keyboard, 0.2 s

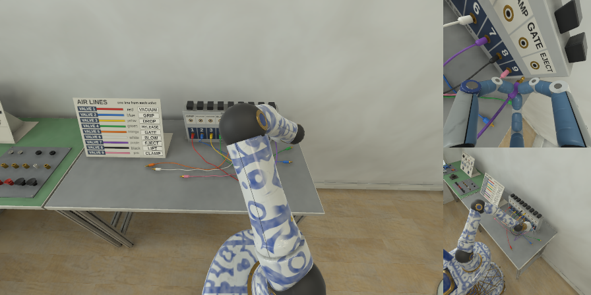R 247 591 641, 1 65 76, 88 -37 31, 10, tips 0 -15 131, 9 5 132, -12 7 132. Base. Head 0 48. Camera 1595, 0 74 67, 100 0 0

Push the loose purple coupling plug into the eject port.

> r1 w1 x10
